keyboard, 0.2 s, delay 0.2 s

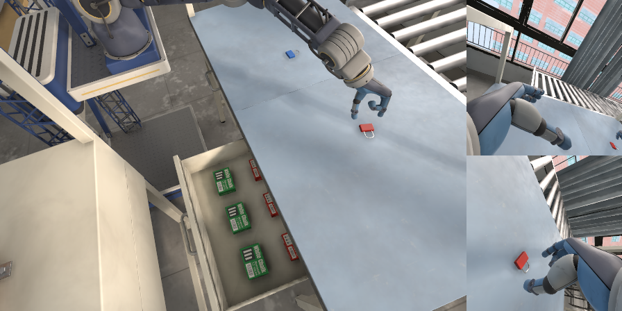R 314 531 407, 3 92 -38, 100 -3 2, 35, tips 13 6 104, 13 71 105, 5 37 62, -8 34 55. L -14 306 945, 57 30 -76, -78 -6 -62, 81, tips 13 10 103, 18 -89 104, 3 -89 105, -11 -90 102. Camera 1395, -10 87 49, 99 11 0

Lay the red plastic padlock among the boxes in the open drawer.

R> d1 w1 x1
